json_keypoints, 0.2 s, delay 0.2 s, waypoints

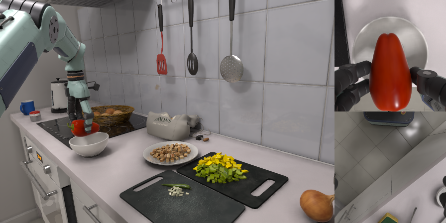R 530 35 239, 0 0 -100, 0 100 0, 152, tips 0 -92 177, 15 90 178, -15 90 178. L -24 904 126, 0 0 -100, 73 -68 0, 52, tips 0 38 176, 15 -35 178, -15 -38 178. Camera 373 46 389, -8 97 -25, 100 6 -6
{"right": {"points": [530.2, 34.5, 358.7, 530.2, -51.6, 238.7, 530.2, 120.7, 238.7], "thumb": [0.0, -91.8, 176.7], "index": [15.2, 90.1, 178.2], "middle": [-15.2, 90.1, 178.2]}, "left": {"points": [-23.3, 903.9, 246.5, 2.7, 879.5, 126.3, -50.1, 928.7, 126.6], "thumb": [0.0, 38.1, 176.4], "index": [15.2, -35.5, 178.1], "middle": [-15.2, -37.6, 178.2]}}

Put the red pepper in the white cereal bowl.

{"right": {"points": [530.0, 34.2, 358.9, 530.1, -51.9, 238.9, 530.0, 120.4, 238.9]}, "left": {"points": [-22.8, 903.6, 226.5, -2.3, 884.5, 106.3, -44.3, 923.6, 106.6], "thumb": [0.0, 28.7, 174.5], "index": [15.2, -28.9, 177.0], "middle": [-15.2, -30.4, 177.2]}}
